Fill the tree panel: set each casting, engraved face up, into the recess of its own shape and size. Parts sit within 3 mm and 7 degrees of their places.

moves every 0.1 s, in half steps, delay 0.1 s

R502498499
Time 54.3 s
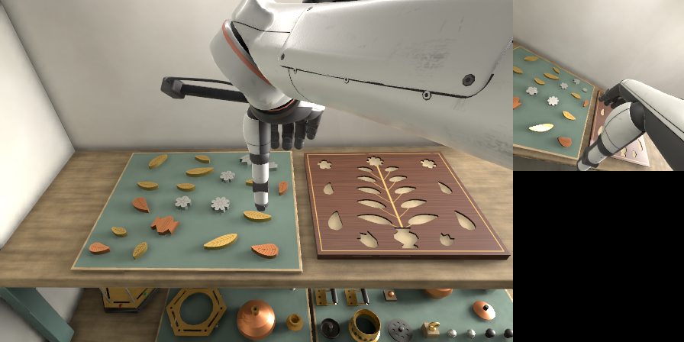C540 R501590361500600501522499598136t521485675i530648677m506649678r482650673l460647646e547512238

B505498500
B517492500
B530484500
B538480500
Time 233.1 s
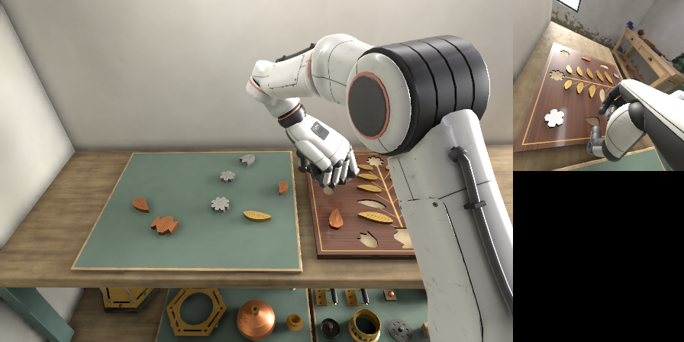C540 R530639406503600507591500458017t524539654i524594656m509562605r486557594l470556584e530539321

R419510507494464505500
R437512503495472504500
R458514505498480504500
R473516501500488503500
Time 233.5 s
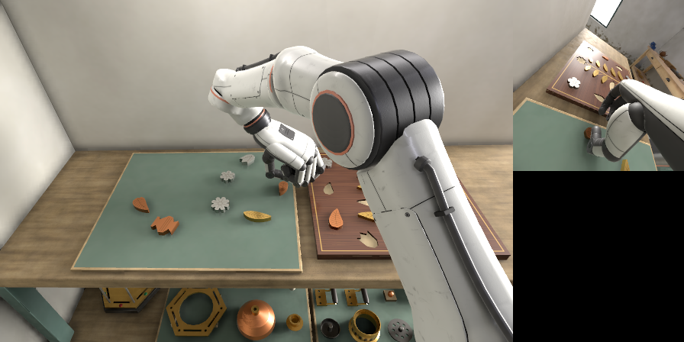C540 R513641407500600502598500482017t524539654i524594656m509562605r486557594l470555584e524542321

R489510499
R497502500501498502500
hold
hold
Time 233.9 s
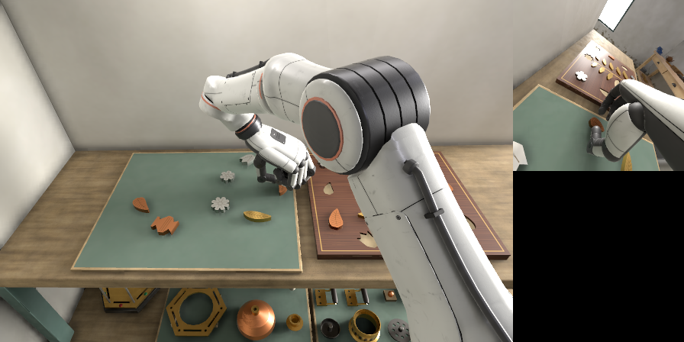C540 R510644408499600501599501487017t524539654i524594656m509562605r486557594l470555584e523542321

hold
R502508499t500505500i500495500
R502518499501500502500
R502514499i500495500
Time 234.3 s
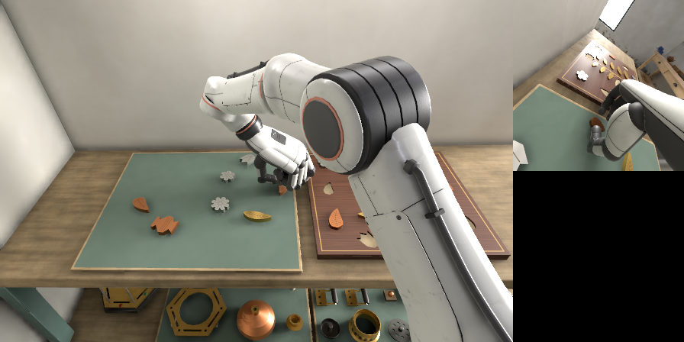C540 R510646408499600502599502487012t524543654i525591657m509562605r486557594l470555584e523543322

Rt500502500i500495500
Ri500495500
Rt500502500i501495500
Rt500503500i501495500
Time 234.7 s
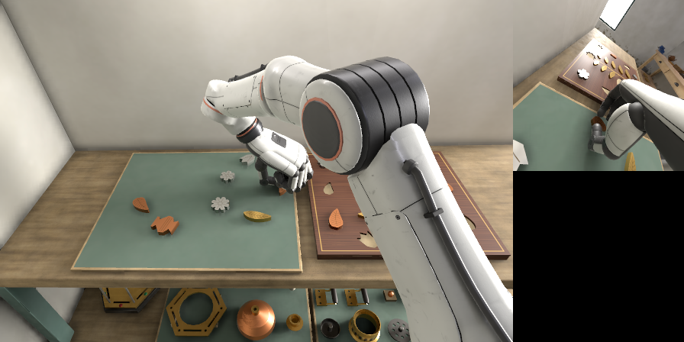C540 R510646408498600502599502487007t524545655i525585657m509562605r486557594l470555584e523543322

Rt500504500i501495500
Rt500501499i500498499
Rt501505497i501495496m500500497r500501496l500501497
Rt501509495i501491494m500499495r500500496l501500496
Rt502511495i502490495r500500496l501501496
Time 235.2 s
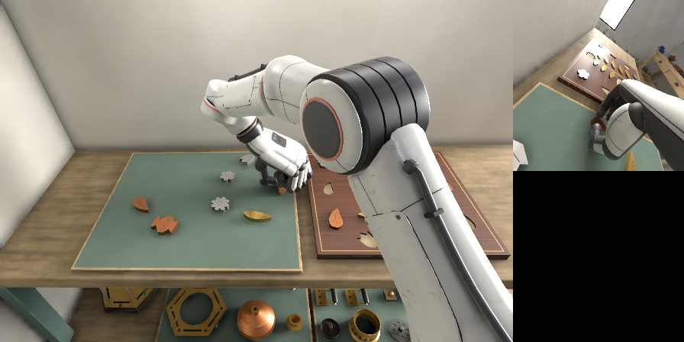C540 R510646408498600502599502487006t524545655i526584656m509562603r486557592l470556583e523543322

R502492499t502512495i502489495m500500495r500500496l501501496
R502486499m500500495r500500496
R502476499t501512495r500501496l500501497
R500470497m500500496r500501496l500501497
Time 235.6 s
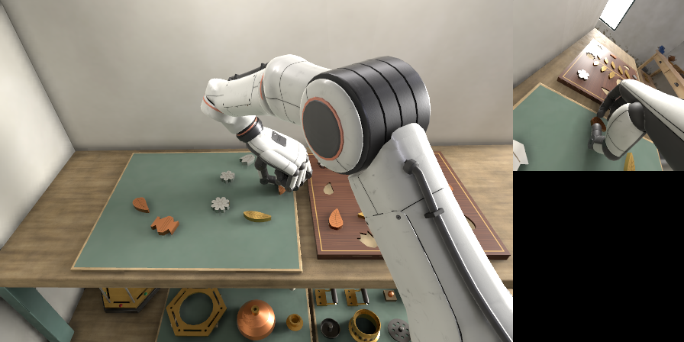C540 R510645408498600502599502487006t525545655i526583657m509561597r486557587l470557578e523542321

R500478497m500500496r500501496l500501497
hold
R502498499m500501497r500501496l500501497
hold
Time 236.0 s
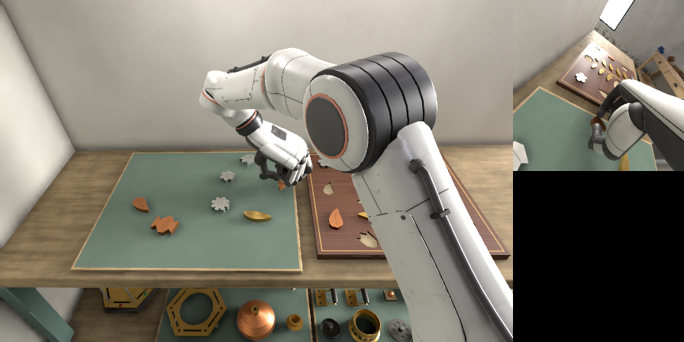C540 R510641408498600502599502487006t525545655i526583657m509561592r486558583l469558575e524541321

R503496500500498500500m500502498r499502498l500501498
R503496508500488500500
R506494518500474500500m500502498r499502499
R510492530500456500500
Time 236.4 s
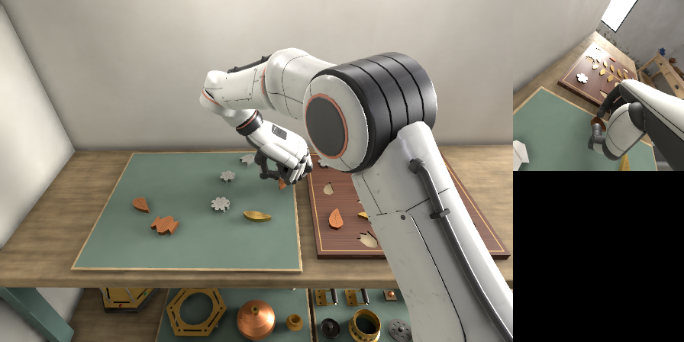C540 R510641410498600502600502493007t525545655i526583657m509563590r486560580l469559572e524541320

R512492539498440501500
R513492540500434503500
R514492535501434502500
R515492529503434500500
